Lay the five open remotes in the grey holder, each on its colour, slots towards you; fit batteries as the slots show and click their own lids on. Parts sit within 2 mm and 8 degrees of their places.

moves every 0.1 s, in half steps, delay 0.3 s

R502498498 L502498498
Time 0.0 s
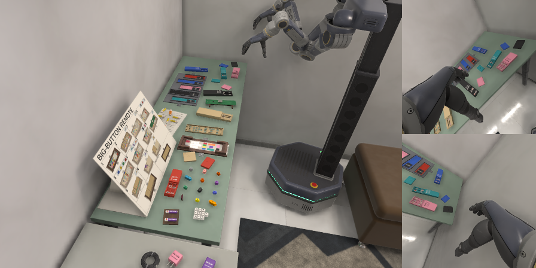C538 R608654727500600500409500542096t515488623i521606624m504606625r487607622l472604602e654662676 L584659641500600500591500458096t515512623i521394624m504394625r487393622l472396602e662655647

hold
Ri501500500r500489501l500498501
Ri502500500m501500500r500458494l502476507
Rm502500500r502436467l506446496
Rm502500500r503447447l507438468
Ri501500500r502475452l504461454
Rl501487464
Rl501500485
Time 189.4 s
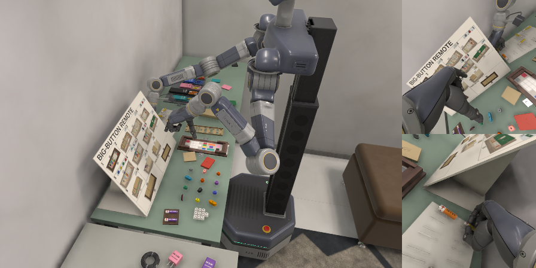C538 R449718533503600508464508407000t518536607i519556608m507544566r491540559l479540553e524657590 L490670473499600500596501472072t515512623i515394624m506456574r490460566l478461560e568671432

R531458560e508506564
R542472581500496500500r500501499e523520576
R548482595498496500500e534526578
R550488597498496500500e539524573
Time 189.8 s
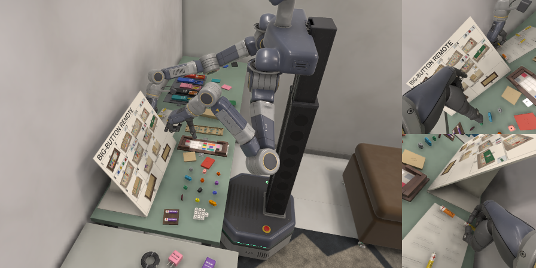C538 R452708540502600507465508407000t518536607i519556608m507545564r490541558l479541553e525658601 L489670473499600500596501472072t515512623i515394624m506456574r490460566l478461560e569671432

R550494597500496500500
R548496596500494500500
R546496594
R546498594500496498500
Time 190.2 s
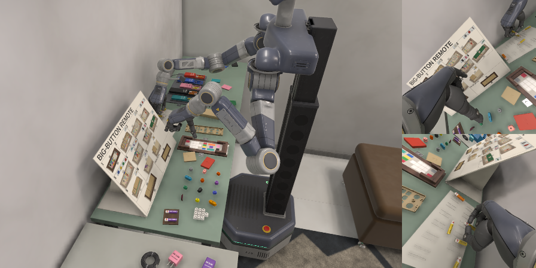C538 R463705562501600505468505406000t518536607i519556608m507545564r490542558l479541552e536665619 L490670473499600500596501472072t515512623i515394624m506456574r490460566l478461560e569671432

R548500596500494498500e545508548
R550502597498494500500e546504546
R548502596
R548502596500496498500
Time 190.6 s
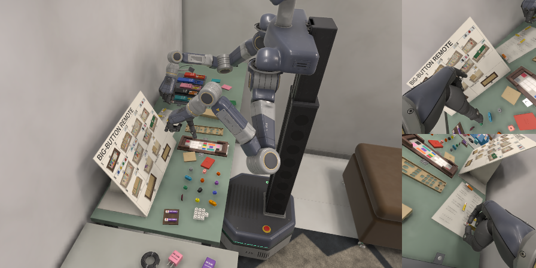C538 R474704586500600504472504404000t518536607i519556608m507545564r490542558l479541552e548671630 L490670473499600500596501472072t515512623i515394624m506456574r490460566l478461560e569671432

R548502595500494498500
R548504595498494500500
R548504595
R548506595500496500500e525482532
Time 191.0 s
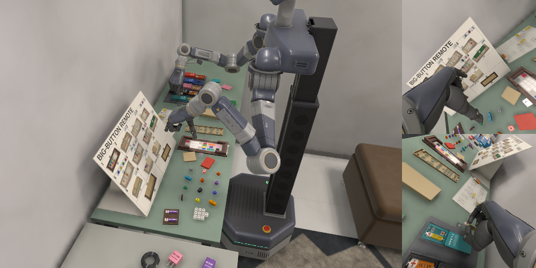C538 R484704608500600503475503403000t518536607i519556608m507545564r490542558l479541552e561673637 L490670473499600500596501472072t515512623i515394624m506456574r490460566l478461560e569671432

R548508595500494500500
R548508595
R546510592498496498500
R546512592498494498500
